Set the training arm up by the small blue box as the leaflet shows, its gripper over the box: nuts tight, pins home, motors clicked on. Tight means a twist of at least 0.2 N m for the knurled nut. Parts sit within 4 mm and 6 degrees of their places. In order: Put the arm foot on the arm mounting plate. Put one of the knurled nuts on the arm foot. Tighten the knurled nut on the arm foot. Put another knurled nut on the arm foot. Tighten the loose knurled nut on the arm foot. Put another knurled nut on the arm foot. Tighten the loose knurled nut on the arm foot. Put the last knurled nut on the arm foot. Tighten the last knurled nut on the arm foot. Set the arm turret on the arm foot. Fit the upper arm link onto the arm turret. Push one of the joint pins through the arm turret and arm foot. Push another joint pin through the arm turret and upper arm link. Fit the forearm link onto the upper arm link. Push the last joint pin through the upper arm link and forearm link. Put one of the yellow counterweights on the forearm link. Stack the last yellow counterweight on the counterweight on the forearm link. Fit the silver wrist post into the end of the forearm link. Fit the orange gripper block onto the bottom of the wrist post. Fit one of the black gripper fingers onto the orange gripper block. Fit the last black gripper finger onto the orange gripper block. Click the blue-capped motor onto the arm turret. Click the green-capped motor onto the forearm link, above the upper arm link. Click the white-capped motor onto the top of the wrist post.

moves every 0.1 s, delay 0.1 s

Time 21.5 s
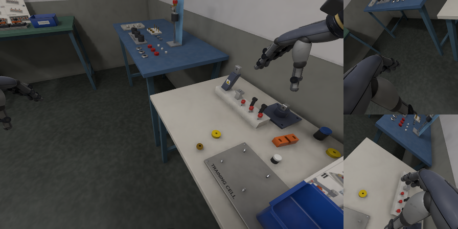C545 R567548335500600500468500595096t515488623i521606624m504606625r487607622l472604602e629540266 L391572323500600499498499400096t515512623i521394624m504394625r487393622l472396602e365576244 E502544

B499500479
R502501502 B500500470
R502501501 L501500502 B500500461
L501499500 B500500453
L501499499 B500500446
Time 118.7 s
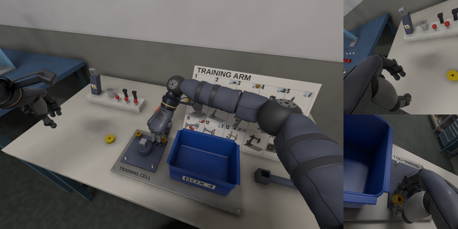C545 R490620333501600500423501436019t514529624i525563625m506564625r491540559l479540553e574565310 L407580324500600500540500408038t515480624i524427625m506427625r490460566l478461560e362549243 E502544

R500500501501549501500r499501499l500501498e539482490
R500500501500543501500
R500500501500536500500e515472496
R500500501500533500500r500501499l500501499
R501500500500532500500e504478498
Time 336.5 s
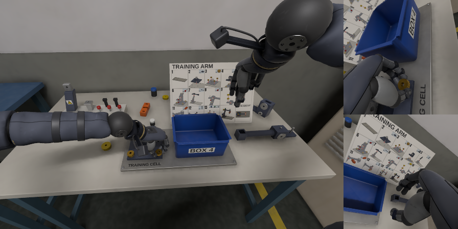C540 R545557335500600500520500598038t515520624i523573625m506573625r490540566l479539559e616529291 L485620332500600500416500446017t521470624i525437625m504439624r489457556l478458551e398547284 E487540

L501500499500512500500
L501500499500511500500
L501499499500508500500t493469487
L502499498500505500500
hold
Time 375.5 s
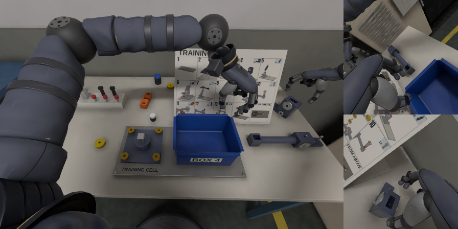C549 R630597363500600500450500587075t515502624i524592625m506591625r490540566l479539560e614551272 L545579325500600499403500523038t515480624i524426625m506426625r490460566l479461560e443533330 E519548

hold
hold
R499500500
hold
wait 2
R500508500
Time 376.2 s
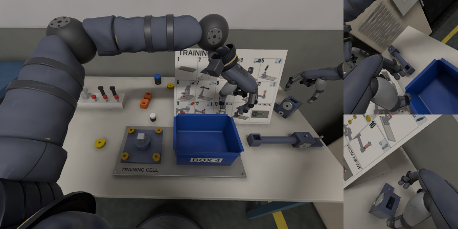C549 R630597363500600500450500587075t515502624i524592625m506591625r490540566l479539560e614551272 L545579325500600499403500523038t515480624i524426625m506426625r490460566l479461560e443534330 E519548

R500516499500501500500
R501520499
R501520500500501500500
R500517500
R499511500
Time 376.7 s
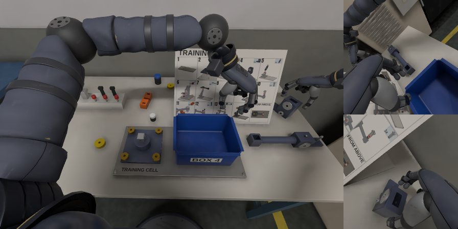C549 R630607363500600500452500588075t515502624i524592625m506591625r490540566l479539560e614556271 L545579325500600499403500523038t515480624i524426625m506426625r490460566l479461560e443533330 E519548

R500506500
R500502500
hold
Rt500504500i500495500m500496500
Rt500505500i500494500m500495500
Rt500505500m500495500
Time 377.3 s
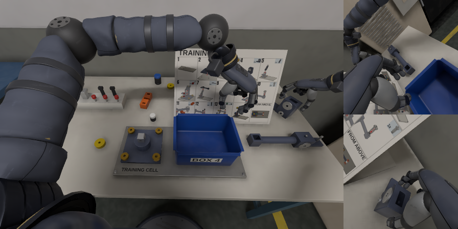C549 R630608363500600500452500588071t515503624i524589625m506590625r490540566l479539560e614557271 L545579325500600499403500523038t515480624i524426625m506426625r490460566l479461560e443534330 E519548

Rt500505500i500495500m500495500
Rt500505500i500495500m500495500
Ri500495500m500495500
Rt500504500i500495500m500495500
Rt500504500i500495500m500495500
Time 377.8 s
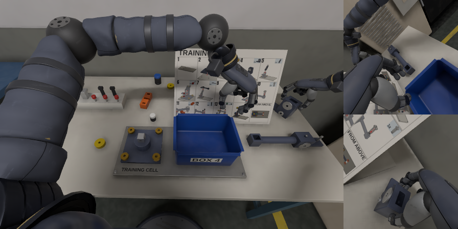C549 R630608363500600500452500588056t515510624i523581625m506582625r490540566l479539560e614557271 L545579325500600499403500523038t515480624i524426625m506426625r490460566l479461560e443534330 E519548

Rt500504500i501500500m500495500
Rt500505500i500498500m500498500
Rt501518498i499491499m500492498r500500498l500500498
Rt502531494i498484498m499486496r500500497
Rt503534492i498482497m499483495l500500497
Rt503535491i499481497m499482495r500500497
Rm500482495r500500497l501500498
Rl501501498
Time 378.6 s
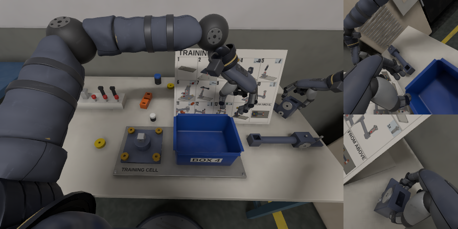C549 R630608363500600500452500587050t515514624i524579625m506579625r490540562l479540556e614557271 L545579325500600499403500523038t515480624i524426625m506426625r490460566l479461560e443534330 E519548

Rr500500497l501501498
R500498500
R500493500i498481496r500500497l500500498
R500487500
R499487500r499501498l500500498
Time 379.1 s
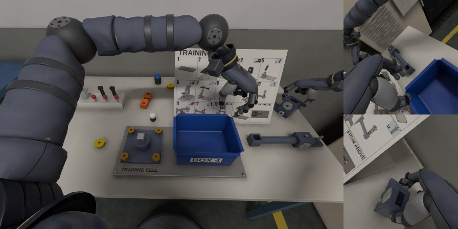C549 R630606363500600500452500588050t515514625i524579625m507579625r491540558l479540553e614556271 L545579325500600499403500523038t515480624i524426625m506426625r490460566l479461560e443533330 E519548

hold
R499495499
Rr500501499l500501499
hold
L499499499
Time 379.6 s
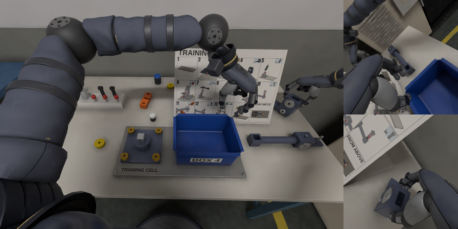C549 R630605363500600500452500588050t515514625i524579625m507579625r490542557l478541551e614555271 L545579325500600499403500523038t515480624i524426625m506426625r490460566l479461560e443533330 E519548

R500494500r500501499e500493500 L499496499e500496500
R500488500e500487500 L499490500e500490500
R499480500e500483500 L499483499e500484500
R499476499e501480499 L499478499e500481500
R499474499e501479499 L499476499e501480500
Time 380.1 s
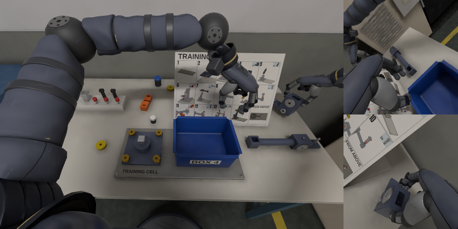C549 R630604363500600500452500588050t515514625i524579625m507579625r490542556l478542551e614554271 L545578325500600499403500523038t515480624i524426625m506426625r490460566l479461560e443533330 E519548

R500476499e501479499 L500478499e501480500
R499479499e500480500 L500480499e501480500
R500479500e500480500 L499481499e500480500
R499478500e500480500 L499480499e500481500
R499479499e500481500 L499481499e500482500
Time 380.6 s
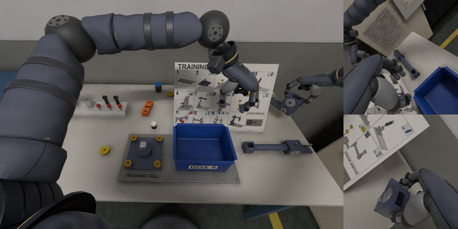C549 R630603363500600500452500588050t515514625i524579625m507579625r490542556l478542551e614555271 L545577325500600499403500523038t515480624i524426625m506426625r490460566l479461560e443534330 E519548

R499479499e500481499 L499481500e500482500
R500480499e500482500 L499483499e500482500
R500479500e500481500 L500481499e500482500
R499480500e500481500 L500482499e500482500
R499480500e500481500 L499482499e500482500
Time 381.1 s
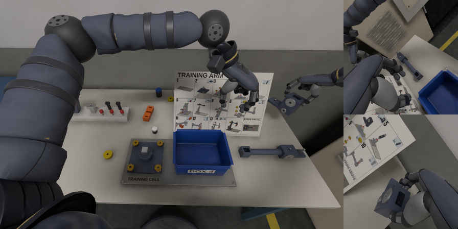C549 R630603363500600500452500588050t515514625i524579625m507579625r490542556l478542551e614554271 L545577325500600499403500523038t515480624i524426625m506426625r490460566l479461560e443533330 E519548

R499480499e500482500 L499482499e500483500
R500481499e501483499 L499484500e500484500
R499486499e500486499 L499489500e500486501
Re500492500 Le500491501
hold
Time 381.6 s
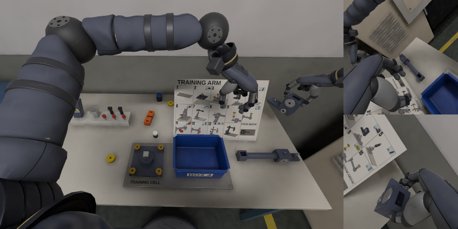C549 R630605363500600500452500588050t515514625i524579625m507579625r490542556l478542551e614555271 L545580325500600499403500523038t515480624i524426625m506426625r490460566l479461560e443534330 E519548

Rt504535490r500501500
L500498499
hold
R499495498 L497498500
R497489490501499500500 L489496504500496500500
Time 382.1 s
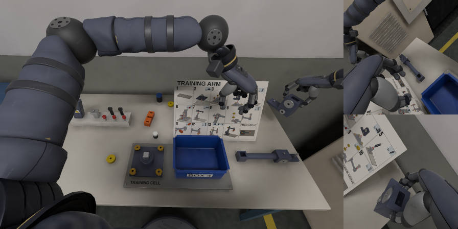C549 R629605363500600500451500587050t516514624i524579625m507579625r490543556l478542551e614555271 L544579326500600499403500523038t515480624i524426625m506426625r490460566l479461560e443534330 E519548

R493482481501498500500 L478494510500492500500
R487473470500496500500 L466494515500489500500
R480467462500495501500e527484457 L456496519500488500500e455497491
R474465457500494501500e525484454 L449499523501487500500
R470465456500493501500e519485457 L446500525501487500500
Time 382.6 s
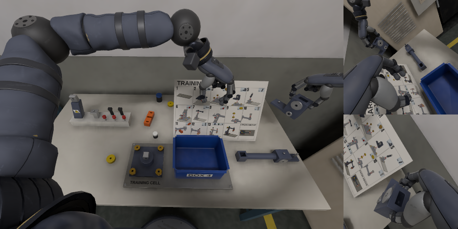C549 R622593346500600500445500584049t516514624i524579625m507579625r490543556l478542551e629549250 L526578335500600500400500503038t515480624i524426625m506426625r490460566l479461560e423533326 E519548

R467467457500492500500e514487462 L445503526500487500500
R464470458499492501500e510492467 L445505526500488500500
R460470460500492501500e508492470 L447505527500488500500
R457473461500492501500e506494474 L447508526500488501500
R454475463500492501500e503492482 L447509525500487501500
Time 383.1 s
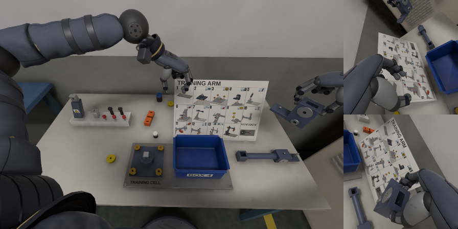C549 R602577324500600501433500575049t516514624i524579625m507579625r490543556l478542551e635544231 L496581349501600500402501479038t515480624i524426625m506426625r490460566l479461560e399538315 E519548

R451478465499491501500e502494486 L448512524500487501500
R449481468499491501500e500494494 L454513523500488500500
R447484470500491500500e499493499 L462513519500489500500
R446487472500491500500e498493505 L472512514500491501500
R444489474499491501500e497490511 L483509508501493501500
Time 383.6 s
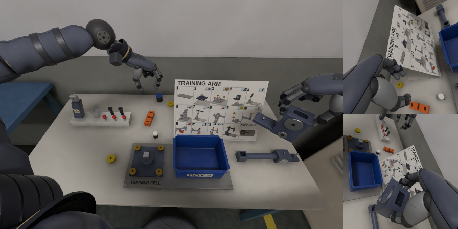C549 R575568306501600501422500563049t516514624i524579625m507579625r490543556l478542551e636540228 L473587360500600500409500458038t515480624i524426625m506426625r490460566l479461560e387543304 E519548

R443492477499490501500e496488516 L492505503
R441495479500490501500 L498501501500499500500
R440498482500490501500
R440501485500490501500 L500500500
R440505488500490501500t502535491e480485542
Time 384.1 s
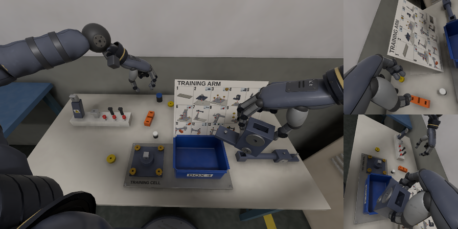C549 R543567294500600501412500547049t516514624i524579625m507579625r490543556l478542551e630534242 L471589361500600500410500455038t515480624i524426625m506426625r490460566l479461560e386544304 E519548

R440509491500491501500e474485546
R440512494500491501500e468487549
R440516498500490501500e463492551
R442521503500490501500e458496550
R444524507500490501500e455502547
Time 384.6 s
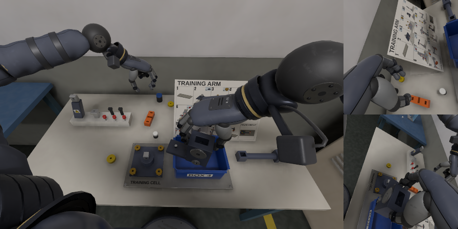C549 R510576291500600500405500530050t515514624i524579625m507579625r490543556l478542551e612528269 L471589361500600500410500455038t515480624i524426625m506426625r490460566l479461560e386544303 E519548

R447528512501490501500e453511544
R451532516501491501500e454518539
R456536520501492501500e455522533
R460539524501492501500e458529528
R465542528501492501500e461535523
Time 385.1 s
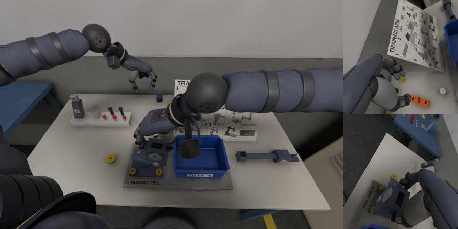C549 R484595300500600500401500513050t515514624i524579625m507579625r490543556l478542551e587538289 L471589361500600500410500455038t515480624i524426625m506426625r490460566l479461560e386544303 E519548

R471543531501493501500e466536517
R478540531501494501500e471537512
R484534528501495501500e477545507
R490526521501497500500e486541502
R495518514501498500500e489532500
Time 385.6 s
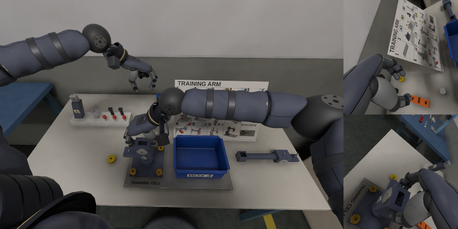C549 R472615314500600500400500502050t515514624i524579625m507579625r490543556l478542551e572559294 L471589361500600500410500455038t515480624i524426625m506426625r490460566l479461560e386544303 E519548

R498507508
R500501502
hold
hold
hold
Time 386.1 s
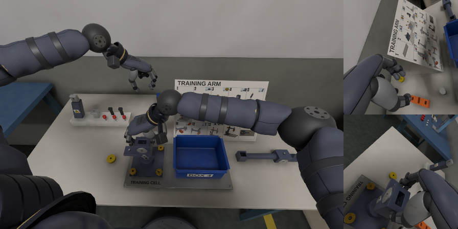C549 R472618316500600501400500501050t515514624i524579625m507579625r490543556l478542551e571563294 L471589361500600500410500455038t515480624i524426625m506426625r490460566l479461560e386544303 E519548

hold
L500499499
hold
L501499499
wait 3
R500505500499500500500e499513498
R501511500e498521497
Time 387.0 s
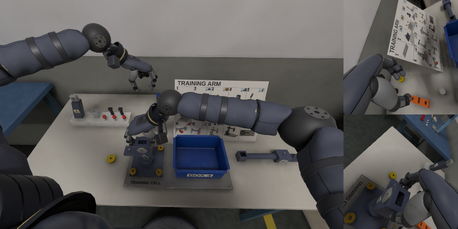C549 R472618316500600501400500501050t515514624i524579625m507579625r490543556l478542551e571565294 L471589361500600500410500455038t515480624i524426625m506426625r490460566l479461560e386544303 E519548

R501511500499499500500e499517497
R500506500e500508498
R500505499e499505499 L500499499
R500505499e500503499
Re500501500
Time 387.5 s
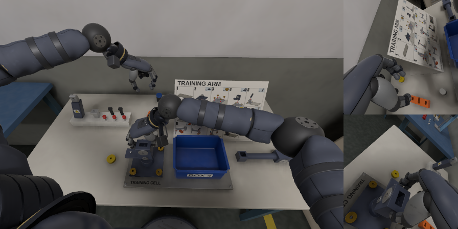C549 R472624316500600499400500500050t515514624i524579625m507579625r490543556l478542551e570571293 L471589361500600500410500456038t515480624i524426625m506426625r490460566l479461560e386544303 E519548

R500499500
hold
hold
hold
hold
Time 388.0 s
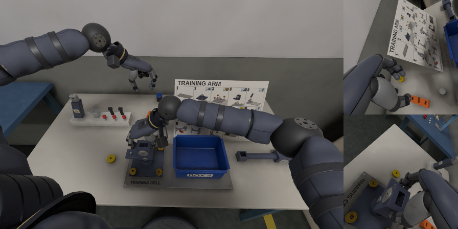C549 R472624317500600499400500500050t515514624i524579625m507579625r490543556l478542551e570571293 L471589361500600500410500455038t515480624i524426625m506426625r490460566l479461560e386544303 E519548

R501498499
hold
hold
R500505499
R500511499
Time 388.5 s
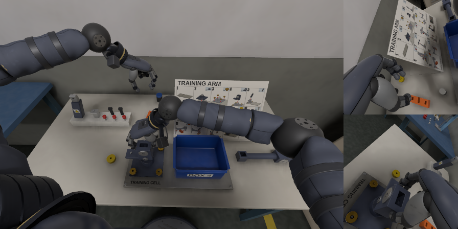C549 R472626316500600499400500500050t515514624i524579625m507579625r490543556l478542551e570572293 L471589361500600500410500455038t515480624i524426625m506426625r490460566l479461560e386544303 E519548

R500511499
R500507500e499510497
R501503500e501508497
Re501502499
hold
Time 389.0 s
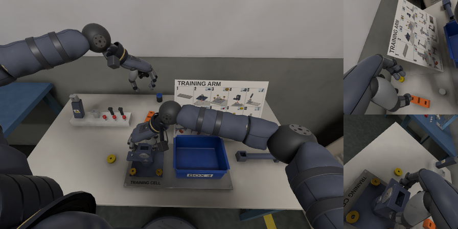C549 R472629316500600499400500500050t515514624i524579625m507579625r490543556l478542551e570576292 L471589361500600500410500456038t515480624i524426625m506426625r490460566l479461560e386544303 E519548

hold
R500501499t501518497i499490499m500491498
Rt500501500i500500501m500499500
Rt500499500i500502500m500502500
Rt500498500i500503500m500503500
Rt500497500i500503500m500504500
Rt500492500i500507500m500507500r500499502l500499501
Rt500491500i500508500m500508500r500500504l500499504
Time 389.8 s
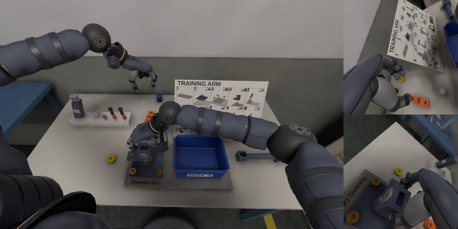C549 R472630316500600499400500500057t515510624i524583626m507583625r490543556l478542551e570576292 L471589361500600500410500455038t515480624i524426625m506426625r490460566l479461560e386544303 E519548

Rt500495500i500505500m500505500r500499504l500499503
Rr500497504l501499506
Rt500501500r500497504
R501494500r500498504
R501484500r500500502l500500502
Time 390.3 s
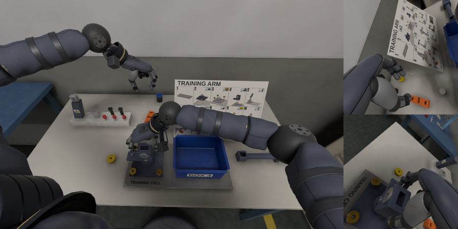C549 R472629316500600499400500500070t515504624i524589626m507589625r490539563l479540558e570576292 L471589361500600500410500455038t515480624i524426625m506426625r490460566l479461560e386544303 E519548

R500478500r500500502
R500477499
R500482500r500500502
R500492500r500501501
hold
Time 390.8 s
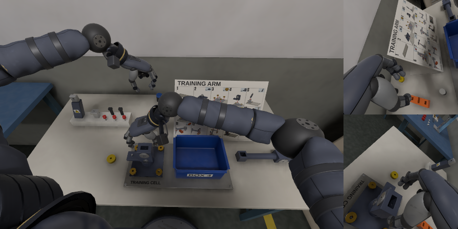C549 R472620316500600499400500500069t515504624i524589626m507589625r490540566l479540559e571571293 L471589361500600500410500455038t515480624i524426625m506426625r490460566l479461560e386544304 E519548

Rl500499500
hold
R500495500
R500488500
R500481499
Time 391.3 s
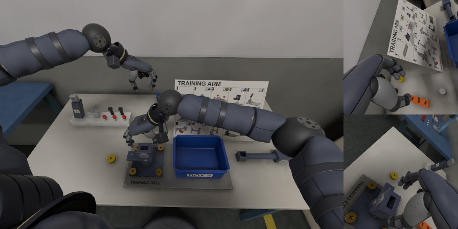C549 R472617316500600499400500501069t515504624i524589626m507589625r490540566l478539559e571570293 L471589361500600500410500455038t515480624i524426625m506426625r490460566l479461560e386544303 E519548

R500477499e501484503
R501478500
R500482500
R500489500
hold
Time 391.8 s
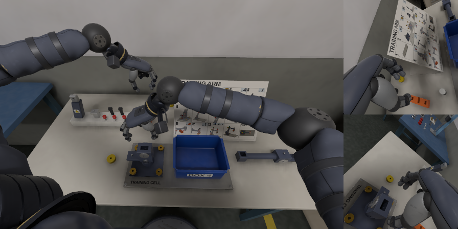C549 R472607316500600499400500500069t515504624i524589626m507589625r490540566l478539559e571564294 L471589361500600500410500455038t515480624i524426625m506426625r490460566l479461560e386544304 E519548

hold
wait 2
B500500502
B496500511
B488500528
R498499498 L498499498 B481499545
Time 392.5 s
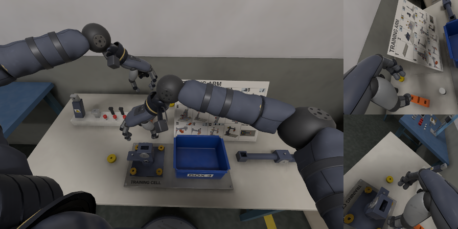C549 R472607316500600499400500500069t515504624i524589626m507589625r490540566l478539559e569563293 L471589360500600500410500456038t515480624i524426625m506426625r490460566l479461560e384544300 E519548

L495498496 B477499558
B475499560
B477499555
B483499543
L504500501 B490500524
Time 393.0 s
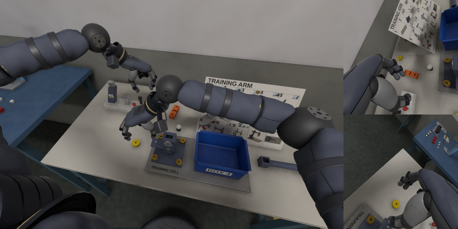C549 R472607316500600500400500500069t515504624i524589626m507589625r490540566l478539559e571564295 L471589361501600500410501455038t515480624i524426625m506426625r490460566l479461560e386544304 E519548

hold
R503501502 L504501502
hold
hold
hold
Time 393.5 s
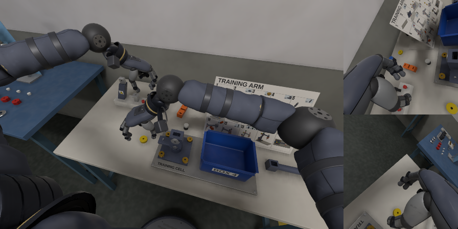C549 R472607316500600499400500500069t515504624i524589626m507589625r490540566l478539559e571563294 L471589361500600500410500455038t515480624i524426625m506426625r490460566l479461560e386544303 E519548

hold
hold
hold
R512498498500504500500 L493497510500494500500t500505501i500495500m500495500
R525495495500509500500 L483495520500488500500
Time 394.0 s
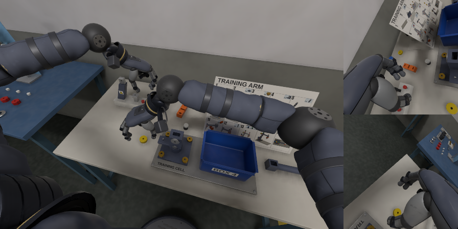C549 R472607316500600499400500501069t515504624i524589626m507589625r490540566l478539559e573563294 L471589361500600500411500455039t515480624i524426625m506426625r490460566l479461560e386544303 E519548

R539494492500513500500 L474497530500484500500t500504500m500496500
R549495491500515500500 L468502539500482500500
R556497490500515500500e555493475 L463506545500481500500
R559498489500514500500e555494469 L461509548500481501500
R560499489499514500500e552496464 L461512548501481501500
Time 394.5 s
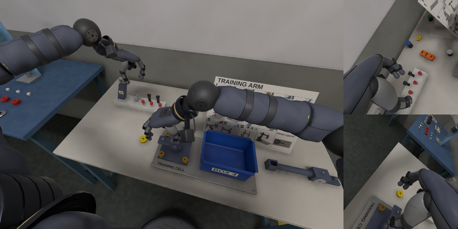C549 R497604312500600500404500527069t515504624i524589626m507589625r490540566l478539559e600560282 L454589381501600499430500429048t515484624i524422625m507422625r490460566l479461560e386545304 E519548

R561500489499514500500 L462515547501481500500
R561501489500513499500 L462518547501481500500
R561502489500513499500 L463521546500481501500e517502516
R561502489499513500500 L467523540500483501500e518503516
R560502489499513500500 L474522532501485501500e516505513
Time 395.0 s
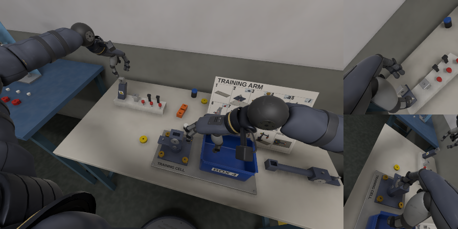C549 R531605306499600500414499551069t515504624i524589626m507589625r490540566l478539559e626560256 L433599406500600499459499409048t515484624i524422625m507422625r490460566l479461560e394547312 E519548

R560503488499513499500 L482519522501488501500e513504510
R561503488500513499500 L489514514501491501500e509503506
R560504488500513499500 L495509506501495500500
R560505489499514500500
R560506489499515500500
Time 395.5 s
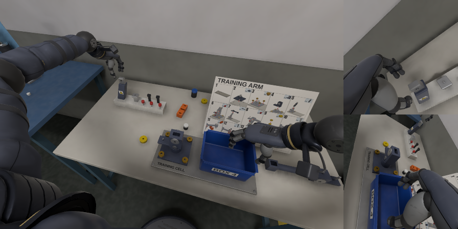C549 R564607300500600500429500571069t515504624i524589626m507589625r490540566l478539559e637558223 L425607415500600499475499403048t515484624i524422625m507422625r490460566l479461560e398548315 E519548

R559507489500515499500
R553508490500514499500
R544508492500513500500
R532508495500511500500
R521506496500508499500
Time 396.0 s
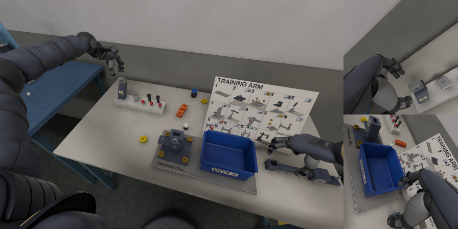C549 R592611296499600500451499587069t515504624i524589626m507589625r490540566l478539559e636555202 L425607415500600500475500403048t515484624i524422625m507422625r490460566l479461560e398548316 E519548

R511503498
hold
hold
hold
hold
L500509500
